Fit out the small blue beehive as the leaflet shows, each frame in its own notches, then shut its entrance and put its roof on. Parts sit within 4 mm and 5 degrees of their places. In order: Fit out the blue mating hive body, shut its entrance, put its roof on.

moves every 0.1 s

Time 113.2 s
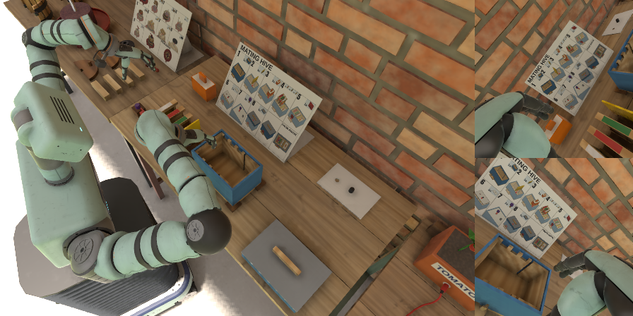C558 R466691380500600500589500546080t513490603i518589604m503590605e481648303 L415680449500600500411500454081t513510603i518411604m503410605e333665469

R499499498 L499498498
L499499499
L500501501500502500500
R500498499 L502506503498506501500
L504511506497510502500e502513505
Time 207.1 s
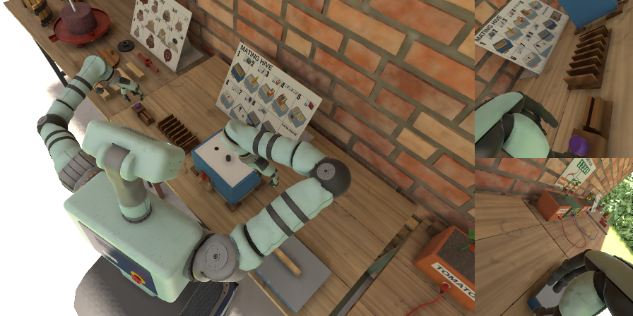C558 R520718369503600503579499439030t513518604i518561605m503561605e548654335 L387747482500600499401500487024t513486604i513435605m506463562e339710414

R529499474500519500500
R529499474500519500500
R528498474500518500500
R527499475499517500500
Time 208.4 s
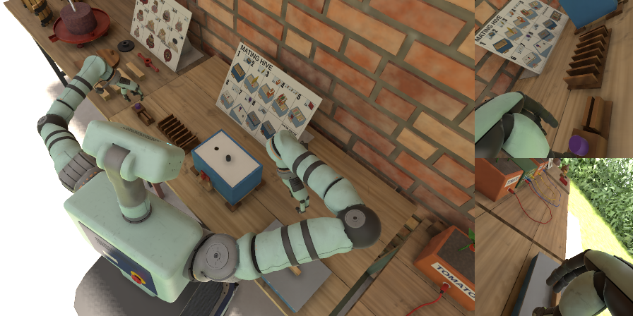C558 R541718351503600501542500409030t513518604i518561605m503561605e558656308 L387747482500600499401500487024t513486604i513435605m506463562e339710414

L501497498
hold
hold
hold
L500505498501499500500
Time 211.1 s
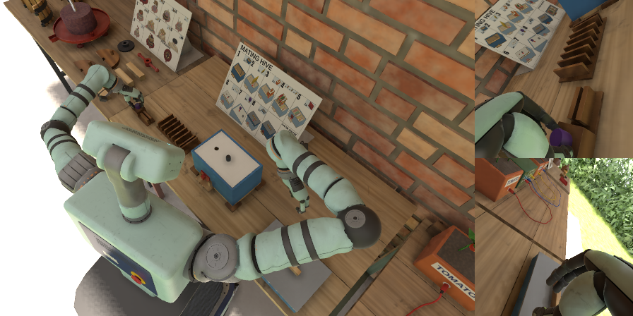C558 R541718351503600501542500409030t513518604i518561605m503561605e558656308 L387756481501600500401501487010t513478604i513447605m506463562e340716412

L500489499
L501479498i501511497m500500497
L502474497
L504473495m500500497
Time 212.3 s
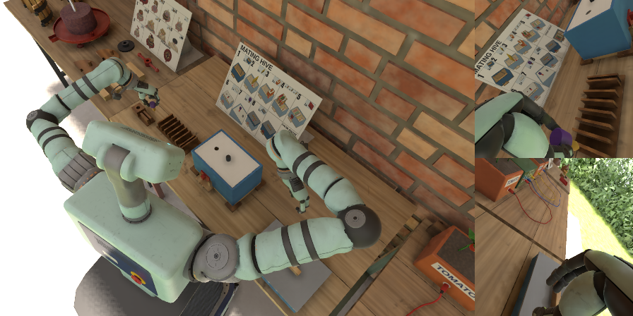C558 R541718351503600501542500409030t513518604i518561605m503561605e558656308 L414730459500600500401500484010t513477604i513447606m506462553e336701413

L540481467500499499500e513493513
L540481466499499499500e516494515
L540481466499499499500e522496518
L540482467500499499500e526498520
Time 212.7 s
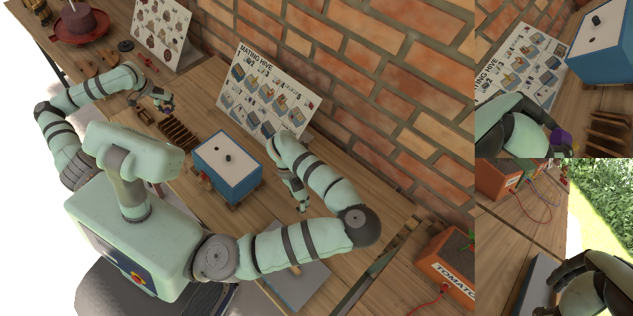C558 R541718351503600501542500409030t513518604i518561605m503561605e558656308 L432723445499600500402499482010t513477604i513447606m506462553e343698420

L540483466500499499500e531499521
L540485466500499499500e536500522
L541487466500499499500e541500522
L541490465e546500520
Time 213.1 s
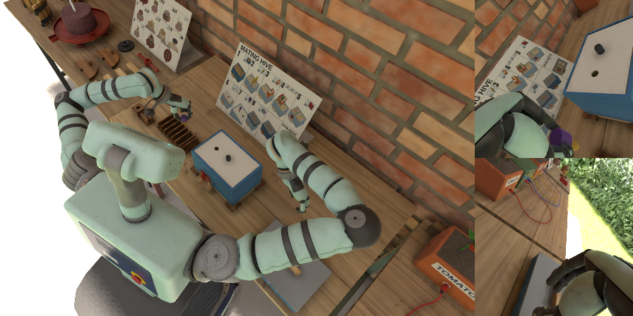C558 R541718351503600501542500409030t513518604i518561605m503561605e558657308 L450717431500600500402500480010t513477604i513447606m506462553e358697429

R500498499 L541492465500499499500e549499517
L541496465e552499514
L539500467500499499500e551501510
L535505470e547504505
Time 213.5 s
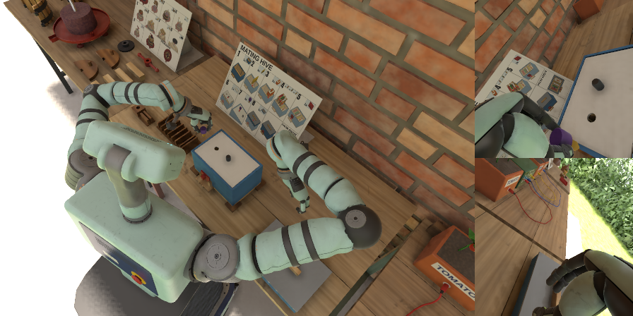C558 R541718351503600501542500409030t513518604i518561605m503561605e558656308 L468716416500600500402500478010t513477604i513447606m506462553e380696436

L525511478e534509501
L515515485500499499500e521513499
L507509492
hold
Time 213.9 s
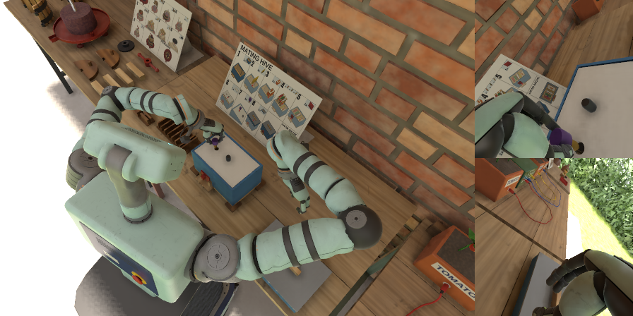C558 R541718351503600502542500409030t513518604i518561605m503561605e558656308 L477721410500600500403500477010t513477604i513447606m506462553e391699436

L499499499
hold
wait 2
L499499500
L498500501
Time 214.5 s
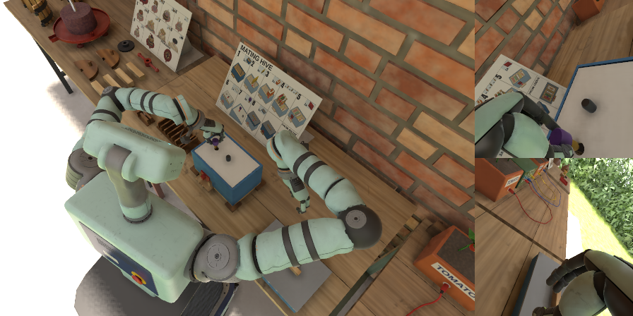C558 R541718351503600502542500409030t513518604i518561605m503561605e558656308 L477722410501600500403501477010t513477604i513447606m506462553e391699436

hold
hold
hold
L500502500
L501505501499500500500
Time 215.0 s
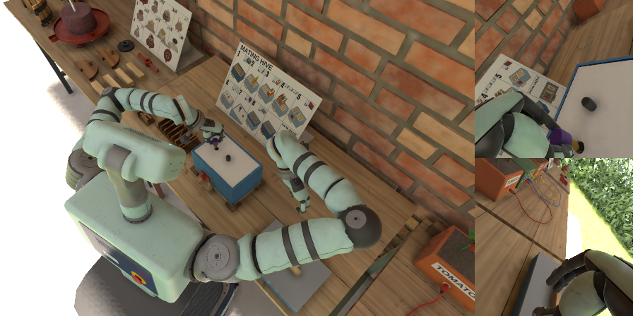C558 R541718351503600502542500409030t513518604i518561605m503561605e558656308 L477722410501600500403501477010t513477604i513447606m506462553e390700436

L501507501
L500507500
L499507500
L499507499
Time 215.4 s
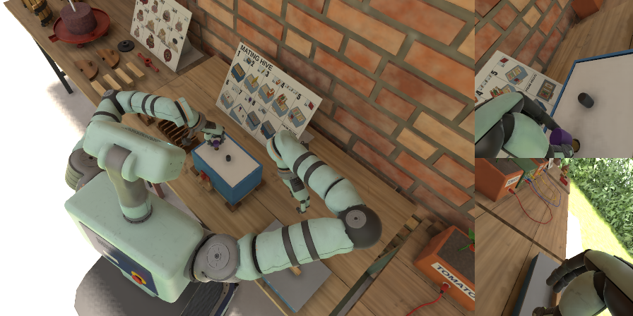C558 R541718351503600502542500409030t513518604i518561605m503561605e558656308 L477726411500600499403500477010t513477604i513447606m506462553e390703436

L499507499
L499508499
L500508499
L500506499
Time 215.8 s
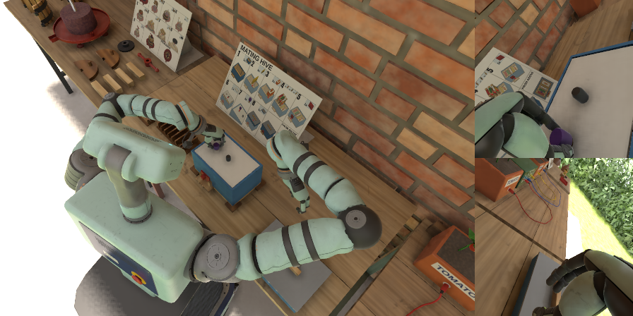C558 R541718351503600502542500409030t513518604i518561605m503561605e558656308 L477730411500600499403500477010t513477604i513447606m506462553e389706435

L499503500
hold
hold
R499501495500505500500t500497500i500503500m500503500 Lt500492498i501509497
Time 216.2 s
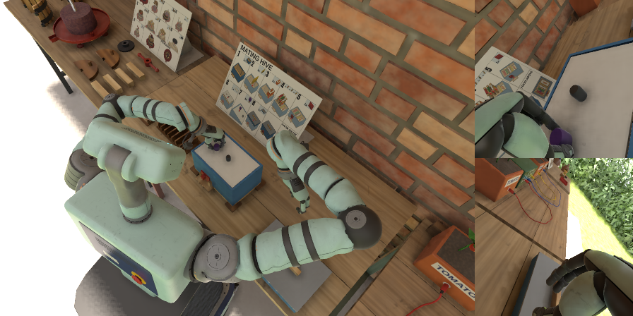C558 R541718351503600502542500409030t513518604i518561605m503561605e558656308 L477731411501600499403500477010t513477604i513447606m506462553e389707435

R498503490500509500500 Lt500497499i500503499
R497505486500512500500 Lt500501500i500499500
R496507483500515500500 Lt500501500i500498500
R496508481500517501500 Lt500501500i500498500
